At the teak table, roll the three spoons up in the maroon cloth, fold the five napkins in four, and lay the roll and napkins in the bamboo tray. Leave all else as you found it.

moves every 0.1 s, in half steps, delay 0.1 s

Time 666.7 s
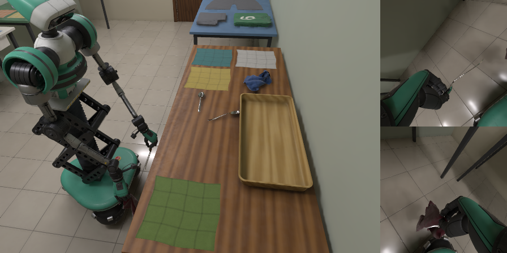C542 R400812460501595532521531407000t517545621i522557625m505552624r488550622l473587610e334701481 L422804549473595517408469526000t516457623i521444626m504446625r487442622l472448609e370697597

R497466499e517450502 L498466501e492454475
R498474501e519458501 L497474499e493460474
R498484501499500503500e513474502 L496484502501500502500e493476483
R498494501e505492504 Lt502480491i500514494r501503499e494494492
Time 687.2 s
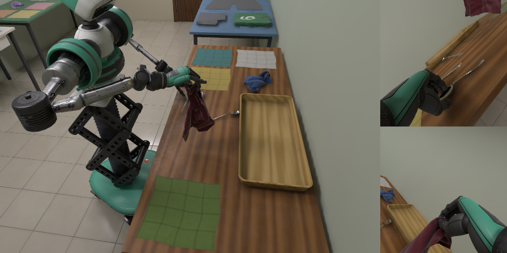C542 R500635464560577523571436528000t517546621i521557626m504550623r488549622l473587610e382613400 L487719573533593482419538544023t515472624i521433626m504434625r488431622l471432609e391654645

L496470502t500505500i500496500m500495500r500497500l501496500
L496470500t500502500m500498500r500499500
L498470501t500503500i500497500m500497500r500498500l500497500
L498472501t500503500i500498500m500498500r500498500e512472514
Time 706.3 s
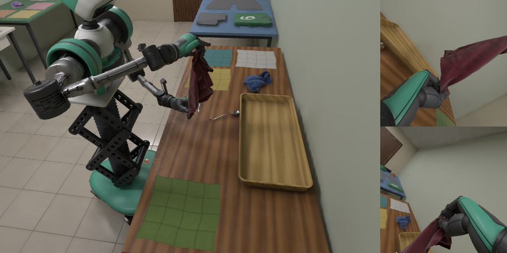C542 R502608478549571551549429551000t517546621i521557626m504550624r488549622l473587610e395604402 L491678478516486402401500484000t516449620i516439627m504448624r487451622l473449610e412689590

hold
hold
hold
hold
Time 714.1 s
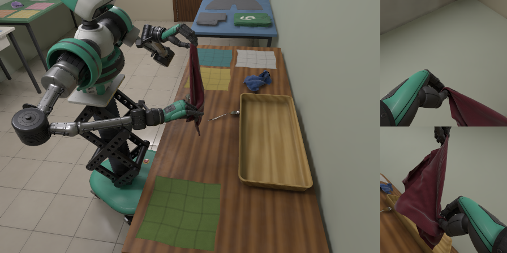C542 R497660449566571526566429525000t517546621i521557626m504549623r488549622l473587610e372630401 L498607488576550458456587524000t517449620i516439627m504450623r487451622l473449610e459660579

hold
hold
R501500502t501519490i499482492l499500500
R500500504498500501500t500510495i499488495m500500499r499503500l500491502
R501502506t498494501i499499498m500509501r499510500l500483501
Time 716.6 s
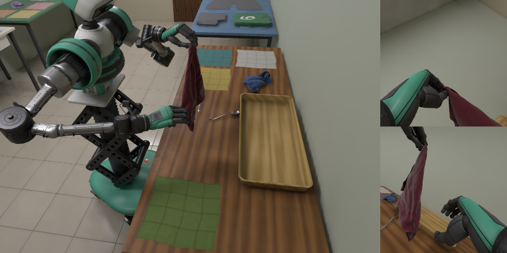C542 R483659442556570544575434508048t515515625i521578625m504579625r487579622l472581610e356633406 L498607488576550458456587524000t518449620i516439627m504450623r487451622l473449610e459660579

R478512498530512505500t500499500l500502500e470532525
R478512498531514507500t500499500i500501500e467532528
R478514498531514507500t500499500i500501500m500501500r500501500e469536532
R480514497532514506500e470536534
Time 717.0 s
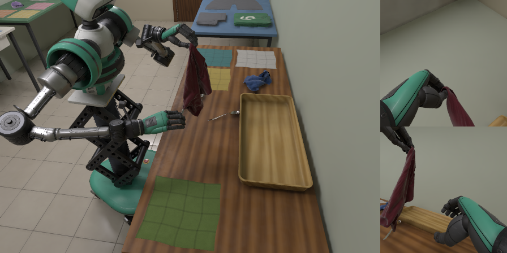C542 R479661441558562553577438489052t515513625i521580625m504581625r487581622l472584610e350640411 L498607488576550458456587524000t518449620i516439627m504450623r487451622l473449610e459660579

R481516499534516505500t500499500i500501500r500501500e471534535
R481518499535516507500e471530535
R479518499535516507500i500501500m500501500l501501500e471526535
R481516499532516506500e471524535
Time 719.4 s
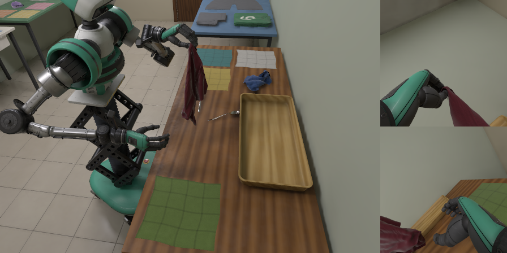C542 R466673441579517559560500420059t515510625i521584625m504584625r487584622l473587610e330652436 L498607488576550458456587524000t518449620i516439627m504450623r487451622l473449610e459660579

hold
hold
hold
hold
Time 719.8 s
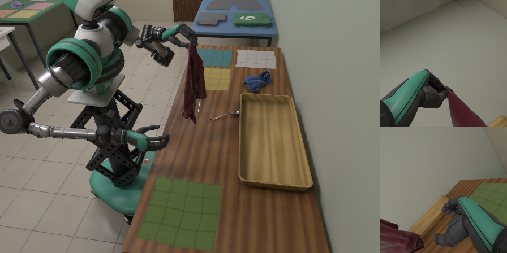C542 R466673441579517559560500420059t515510625i521584625m504584625r487584622l473587610e330652436 L498607488576550458456587524000t518449620i516439627m504450623r487451622l473449610e459660579

hold
hold
hold
hold
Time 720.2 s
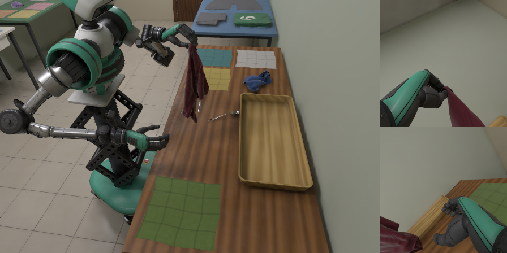C542 R466673441579517559560500420059t515510625i521584625m504584625r487584622l473587610e330652436 L498607488576550458456587524000t518449620i516439627m504450623r487451622l473449610e459660579

hold
hold
hold
hold
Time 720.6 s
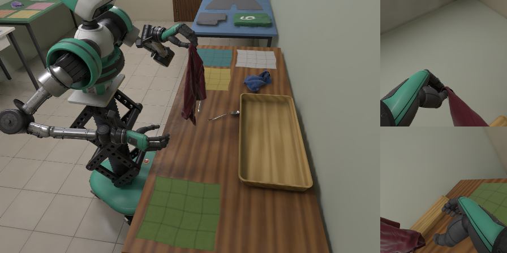C542 R466673441579517559560500420059t515510625i521584625m504584625r487584622l473587610e330652436 L498607488576550458456587524000t518449620i516439627m504450623r487451622l473449610e459660579

hold
hold
hold
hold
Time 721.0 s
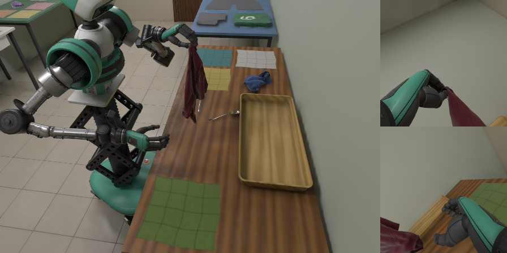C542 R466673441579517559560500420059t515510625i521584625m504584625r487584622l473587610e330652436 L498607488576550458456587524000t518449620i516439627m504450623r487451622l473449610e459660579

hold
hold
hold
hold
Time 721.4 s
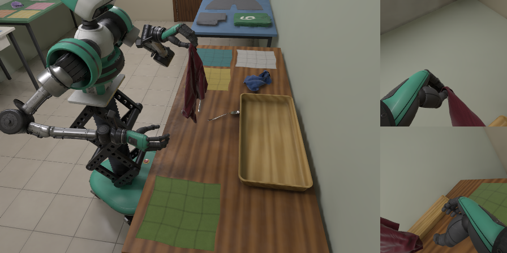C542 R466673441579517559560500420059t515510625i521584625m504584625r487584622l473587610e330652436 L498607488576550458456587524000t518449620i516439627m504450623r487451622l473449610e459660579

hold
hold
hold
hold
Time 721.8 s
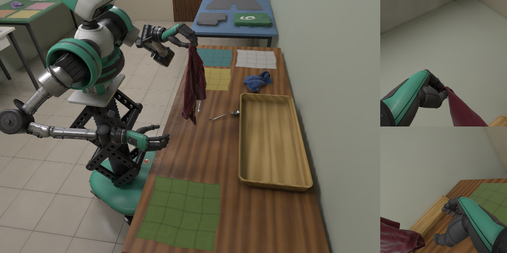C542 R466673441579517559560500420059t515510625i521584625m504584625r487584622l473587610e330652436 L498607488576550458456587524000t518449620i516439627m504450623r487451622l473449610e459660579

hold
hold
hold
hold
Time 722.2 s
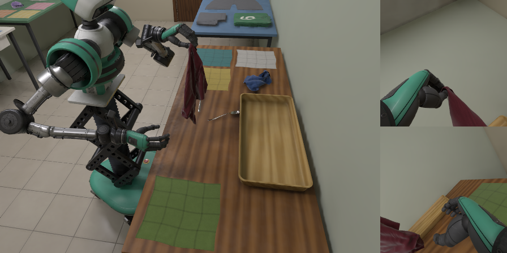C542 R466673441579517559560500420059t515510625i521584625m504584625r487584622l473587610e330652436 L498607488576550458456587524000t518449620i516439627m504450623r487451622l473449610e459660579

hold
hold
hold
hold
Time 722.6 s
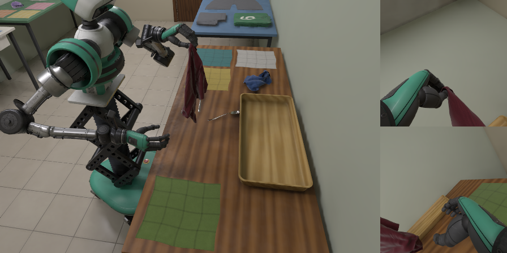C542 R466673441579517559560500420059t515510625i521584625m504584625r487584622l473587610e330652436 L498607488576550458456587524000t518449620i516439627m504450623r487451622l473449610e459660579

hold
hold
hold
hold
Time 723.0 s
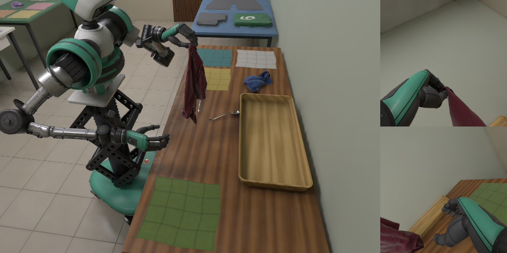C542 R466673441579517559560500420059t515510625i521584625m504584625r487584622l473587610e330652436 L498607488576550458456587524000t518449620i516439627m504450623r487451622l473449610e459660579

hold
hold
hold
hold
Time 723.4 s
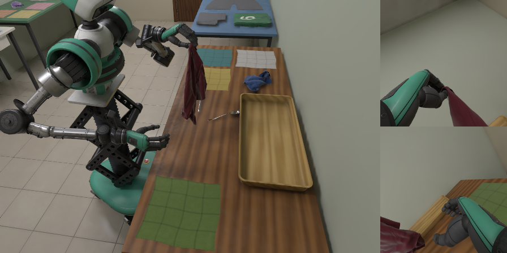C542 R466673441579517559560500420059t515510625i521584625m504584625r487584622l473587610e330652436 L498607488576550458456587524000t518449620i516439627m504450623r487451622l473449610e459660579

hold
hold
hold
hold
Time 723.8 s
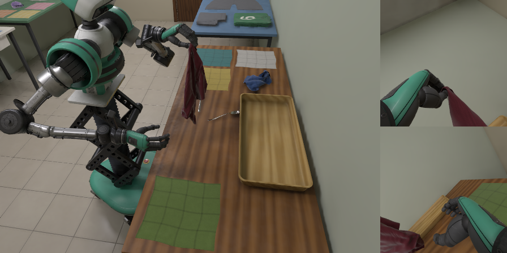C542 R466673441579517559560500420059t515510625i521584625m504584625r487584622l473587610e330652436 L498607488576550458456587524000t518449620i516439627m504450623r487451622l473449610e459660579

hold
hold
hold
hold
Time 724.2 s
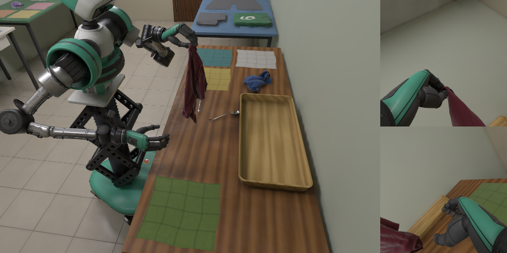C542 R466673441579517559560500420059t515510625i521584625m504584625r487584622l473587610e330652436 L498607488576550458456587524000t518449620i516439627m504450623r487451622l473449610e459660579

hold
hold
hold
hold
hold
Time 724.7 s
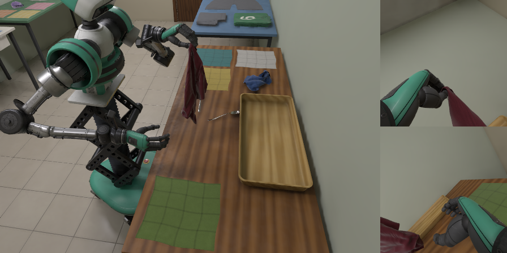C542 R466673441579517559560500420059t515510625i521584625m504584625r487584622l473587610e330652436 L498607488576550458456587524000t518449620i516439627m504450623r487451622l473449610e459660579

hold
hold
hold
hold
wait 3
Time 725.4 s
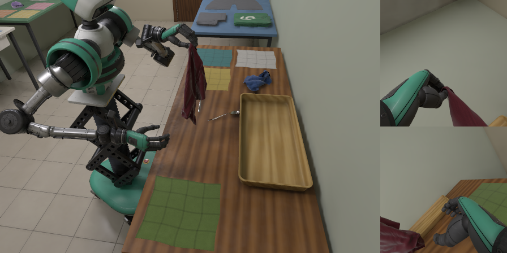C542 R466673441579517559560500420059t515510625i521584625m504584625r487584622l473587610e330652436 L498607488576550458456587524000t518449620i516439627m504450623r487451622l473449610e459660579

hold
hold
hold
hold
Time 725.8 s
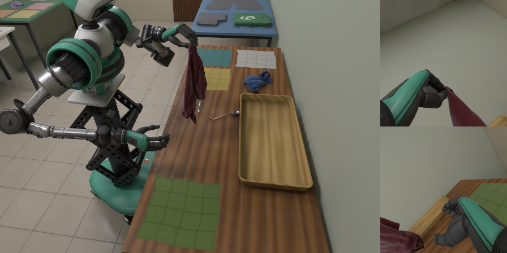C542 R466673441579517559560500420059t515510625i521584625m504584625r487584622l473587610e330652436 L498607488576550458456587524000t518449620i516439627m504450623r487451622l473449610e459660579

hold
hold
hold
hold
R499500503 L500500500502498499500
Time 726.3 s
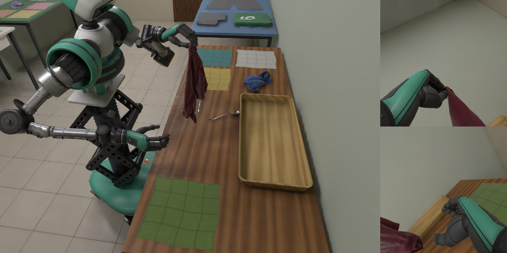C542 R466673441579517559560500420059t515510625i521584625m504584625r487584622l473587610e330652436 L498607488576550458456587524000t518449620i516439627m504450623r487451622l473449610e459660579

R500500504500502500500 L501500502502496499500
R502500508 L502500504500492500500
R503498510 L503498505499490498500
R503500514501502497500 L505500504501486497500
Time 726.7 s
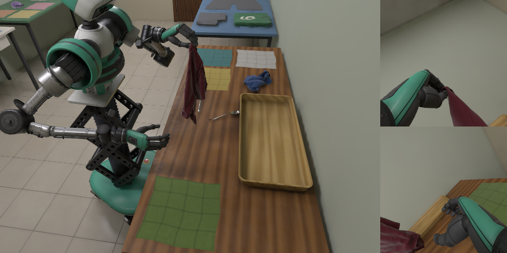C542 R466673442580517558559500419059t515510625i521584625m504584625r487584622l473587610e330653436 L499607489577550461455587522000t518449620i516439627m504450623r487451622l473449610e459660579

R503500519501504497500 L505500506501484497500
R505502522 L506500508501480497500
R506502524500504500500 L507498510501478497500
R506502529500504500500 L509498509501474497500
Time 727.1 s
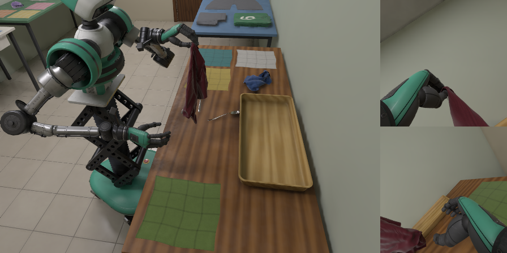C542 R467674446581516556557500418059t515510625i521584625m504584625r487584622l473587610e331655438 L500607491582548471455587517000t518449620i516439627m504451623r487451622l473449610e459660576

R507500530502506499500 L510500511501472497500
R506500533501506497500 L510500511501472497500
R507500535501506497500 L511500512501470497500
R509500538501506497500 L514500513501468497500
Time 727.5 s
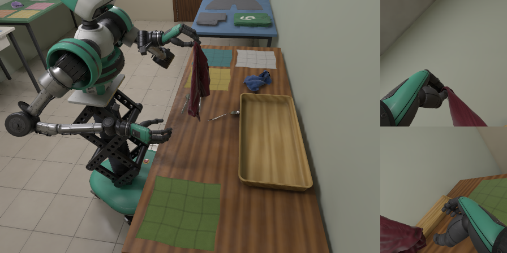C542 R468674451584515553554500416059t515510625i521584625m504584625r487584622l473587610e332659441 L502607494587547487454588509000t518449620i516439627m504451623r487451622l473449610e459658571

R510502540502506499500 L514500513501466497500
R510502540500506500500 L515500512501466497500e512472476
R509502543499506498500e509530538 L515500510501466497500e519458481
R510502545501508497500e509532552 L515500512503464496500e523450483
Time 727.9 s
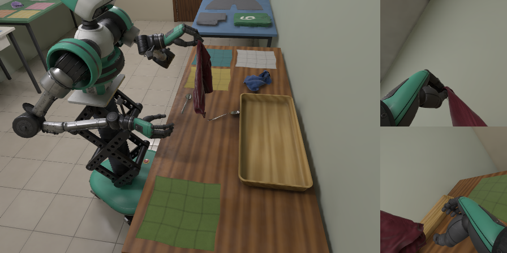C542 R470674459586514549550499413059t515510625i521584625m504584625r487584622l473587610e333664446 L505607497589545508455589499000t518449620i516439627m504451623r487451622l473449610e460655565

R511502546501508497500e509532556 L514500513502464495500e519448481
R509502547502508499500e510528553 L515498515500464496500e518448482
R508502545502506499500e510526558 L516500514501464497500e514454479
R511502546501506497500e510522558 L516498514501466497500e498478470
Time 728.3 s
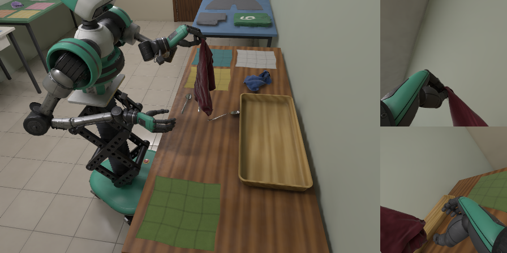C542 R472675468589512544544500410059t515510625i521584625m504584625r487584622l473587610e335670457 L508607501586542530459591488000t518449620i516439627m504451623r487451622l473449610e464645562

R511502546501508497500e515520546 L515500512501466497500e484504461
R511500546501508497500e518518529 L515502512501468497500e476516458
R511500546501508497500e521518514 L515502512501468497500e477514460
R511502546501506497500e522518504 L515500512501470497500e476510463
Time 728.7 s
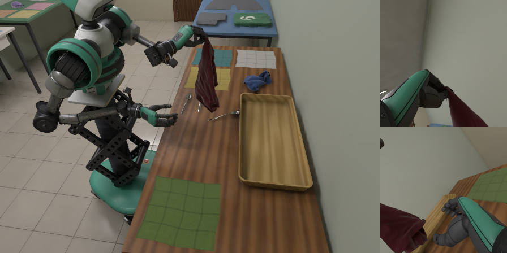C542 R474675477592510539539499408059t515510625i521584625m504584625r487584622l473587610e338674467 L511607504577540549465591480000t518449620i516439626m504451623r487451622l473449610e463643555

R511502546501506497500e525518500 L513500511501472497500e480506465
R510502545501506497500e528520497 L512502510503474496500e482502469
R509500543501508497500e531520495 L512500510503476496500e482498471
R508502541502506499500e533520494 L512500510501480497500e484498474
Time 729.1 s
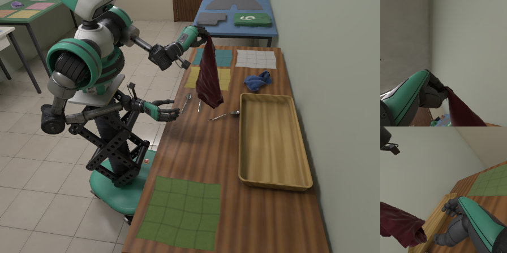C542 R476676486594509534534499406059t515510625i521584625m504584625r487584622l473587610e343678467 L513607507567539564471592474000t518449620i516439626m504451623r487451622l473449610e458644547

R508500541502506499500e535520493 L511500508499482498500e485496476
R507502539501506497500e537520494 L508500507501484497500e489494479
R509500538501506497500e538518496 L505498506501488497500e492494484
R509502534501504497500e535516502 L504498503502492499500e494496489
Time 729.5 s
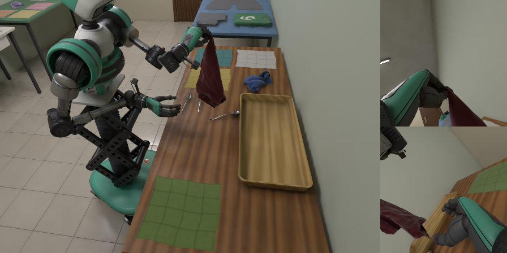C542 R478676493595507529529500404059t515510625i521584625m504584625r487584622l473587610e350682467 L515607509559537572476593471000t518449620i516439626m504452623r487451622l473449610e456643542

R508500532502504499500e531514507 L502500504500496500500e496498493
R506502529500504500500e527512508 L501500502500498500500
R506498529499504498500e527510508
R504500525499504498500e524510508
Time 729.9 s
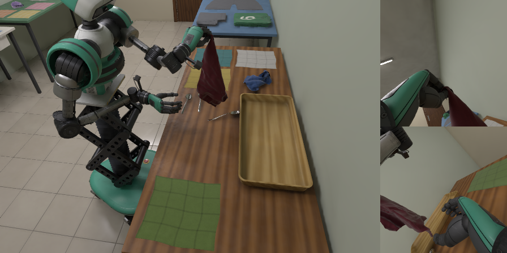C542 R479676499596506526526500403059t515510625i521584625m504584625r487584622l473587610e356685468 L516607509557537573477593471000t518449620i516439626m504452623r487451622l473449610e455643541

R505498522e522508504
R504502516502502499500e522508500
R502500512502502499500e521506496
R501500511e519504493
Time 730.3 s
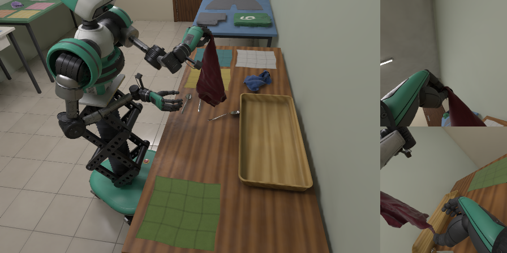C542 R480676503597505524524500403059t515510625i521584625m504584625r487584622l473587610e361687469 L516607509557537573477593471000t518449620i516439626m504452623r487451622l473449610e455643541

R501500506e516502492
Re510502493
R500500500
hold
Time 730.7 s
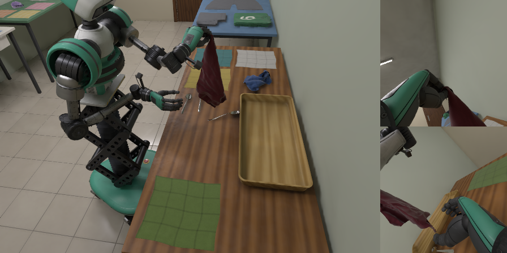C542 R480677504597505523523500403059t515510625i521584625m504584625r487584622l473587610e364688467 L516607509557537573477593471000t518449620i516439626m504452623r487451622l473449610e455643541

hold
hold
hold
hold
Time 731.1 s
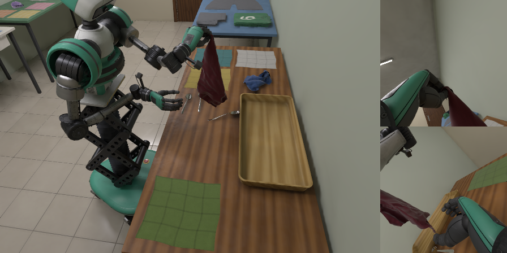C542 R480676504597505524524500403059t515510625i521584625m504584625r487584622l473587610e364688467 L516607509557537573477593471000t518449620i516439626m504452623r487451622l473449610e455643541

hold
hold
hold
hold
hold
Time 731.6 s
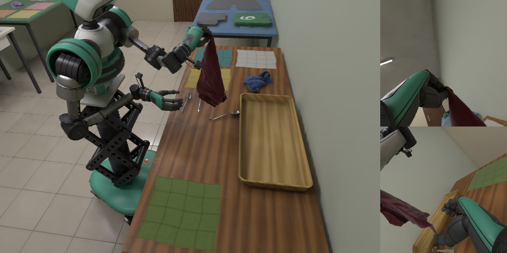C542 R480676504597505524524500403059t515510625i521584625m504584625r487584622l473587610e364688467 L516607509557537573477593471000t518449620i516439626m504452623r487451622l473449610e455643541

hold
R500500500500502500500m500499500r500499500l500501500
R504496503500504500500t501502500i500499500l500498500e513502502
R510492506499506498500t501508500i500496500m500498500r500498500l500497500e525506505
R518488509501510497500t501500500i500499500m501500500e541510510
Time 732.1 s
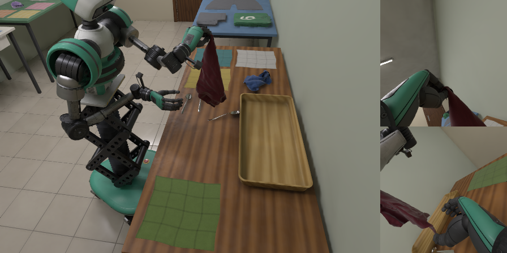C542 R481676504597505522522500402058t515510625i521584625m504584625r487584622l473586610e365688467 L515607509557537573477593471000t518449620i516439626m504452623r487451622l473449610e455643541

R523484510501516497500t500509499i500495500m500496500r500497500l500497499e553512520
R531478511500518496500t499500500i500498500m500498500l500499500e556510534
R534476514500520496500t500505500i500497500r500497500l500497500e552506547
R538480512501518497500t501513498i500492499m500496499e558504542
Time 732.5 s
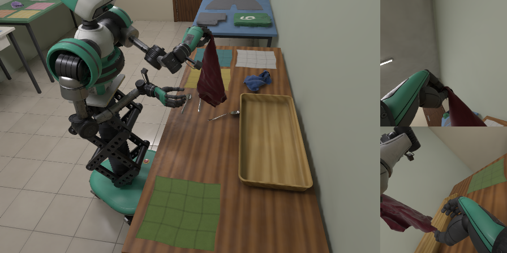C542 R486673506599502511511500401049t515516624i521580625m504581625r487581622l473583609e374690471 L516607509557537573477593471000t518449620i516439626m504452623r487451622l473449610e455643541

R538480512501518497500t500499500i500499500m500499500r500497500l500497500e566502531
R536484508501514497500t500504499i500496500m500497500e557500522
R534486505499508498500t499494501i500501501m500497501r500497500l500498500
R531492499500504500500t500498500l500498500
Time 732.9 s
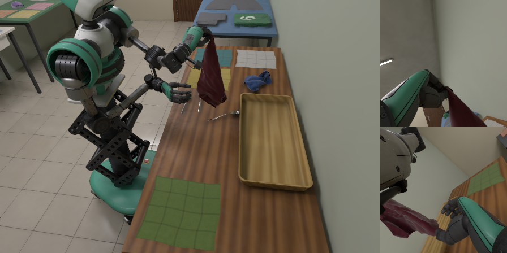C542 R493669508600500500500500400041t515520624i521576625m504579625r487578622l473580609e386690478 L516607509557537573477593471000t518449620i516439626m504452623r487451622l473449610e455643541

R529494499t500498500i500499500m500498500r500498500e533496499
R528496497500500500500m500498500l500498500e542496485
R531496495t500502500i500498499m500497499r500498500e547496478
R529498496t500504500i500497500m500498500l500498500e536496488
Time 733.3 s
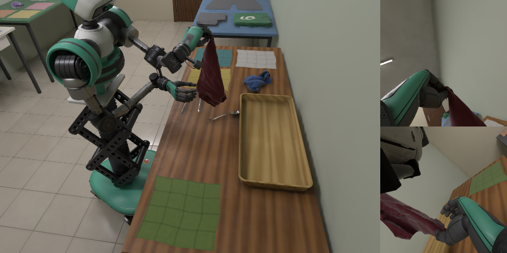C542 R499668507600500499499500400041t515519624i521574626m504575625r487576622l472578609e393689479 L515607509557537573477593471000t518449620i516439626m504452623r487451622l473449610e455643541

R526498498t500501500i500498500m500498500r500498500e525496496
R520498499t500503500i500498500m500499500r500498500l500498500
R512498498t501510498i500495499m500496499
Rt500502500i500498500m500499500
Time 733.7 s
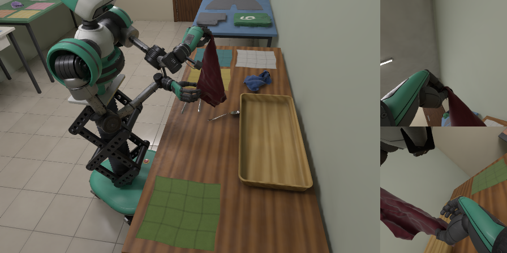C542 R505668507600500499499500400036t515522624i521572625m504573625r487573622l472576609e399689477 L516607509557537573477593471000t518449620i516439626m504452623r487451622l473449610e455643541

R502500499t500498500i500501500
hold
Rt500499500i500499500r500495500l500495500
Rt500507499i500495499m500498499r500493500l500493500
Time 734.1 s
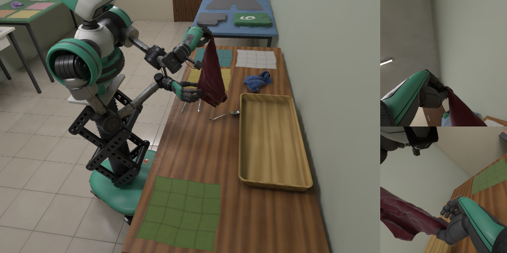C542 R505668506600500499499500400034t515522624i521572625m504572625r487573622l472575609e399689478 L516607509557537573477593471000t518449620i516439626m504452623r487451622l473449610e455643541

Rt500501500i500499500m500499500r500497500l500497500
Rt500508499i500497500m500497500r500502500l500502500
Rt500498501i500500501m500499501r500501500l500501500
Rt500503500i500498500m500499500r500497500l500496500
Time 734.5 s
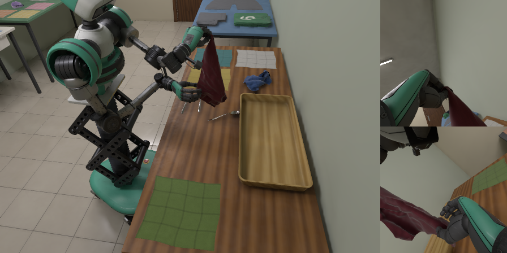C542 R505668506600500499499500400026t515527623i521568625m504570625r487569622l472572609e399689478 L516607509557537573477593471000t518449620i516439626m504452623r487451622l473449610e455643541

Rt501513497i500492498m500496499r500494500l500494500
Rt500499501i501500500m500498500r501500500l501500500
Ri500502500m500501500r500499500l500499500
Rt500499501i500500501m500499500r500496500l500497500
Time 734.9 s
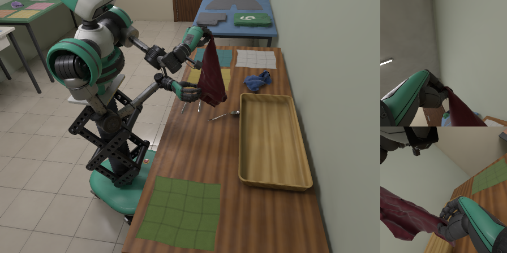C542 R505668506600500499499500400018t516532623i521564625m504567625r488566622l473568610e399689478 L516607509557537573477593471000t518449620i516439626m504452623r487451622l473449610e455643541

Rt499500500i500499500m500498500r500497500l500497500
Rt500502500i500497500m500495500
Rt500505499i500498500m500499500r500498500l500498500
Rt501517495i499492498m500497499
